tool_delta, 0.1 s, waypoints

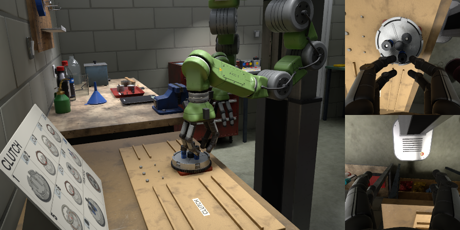R 197 374 1285, 0 100 0, 38 0 -93, 126, tips 18 -74 147, 18 74 147, -18 74 147, -18 -74 147. L 72 341 860, 1 100 0, 90 -1 43, 26, tips 18 21 146, 18 -21 146, -18 -20 146, -18 20 147. Base. Camera 430, -1 26 97, 100 4 0

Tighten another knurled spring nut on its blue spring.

R499500500 L502495480500500513502t500501500i500500500m500498500r500502500 B500500500
